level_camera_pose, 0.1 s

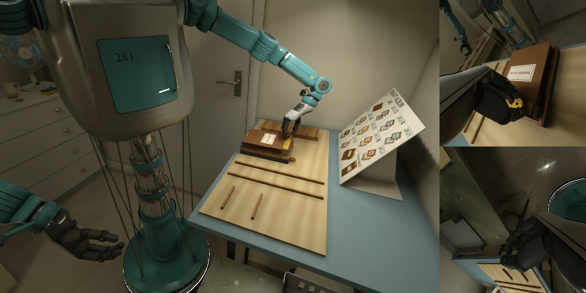R -230 425 293, 100 2 -4, -2 100 4, 24, tips 15 27 124, 21 67 125, 5 66 125. L 303 449 842, 0 100 0, 90 0 45, 17, tips 15 -29 124, 24 -62 126, 7 -61 126. Base. Camera 540, 0 52 85, 100 1 0
R443606323600502496498600504024t500500500i500500500m500500500 L576612461500600500590500545017t500500500i500500500m500500500 B500500500

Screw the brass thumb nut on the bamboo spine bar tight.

R443606323600502496498600504025m500499500 L576612461500600500590500544003t500489497i499506498m500506498
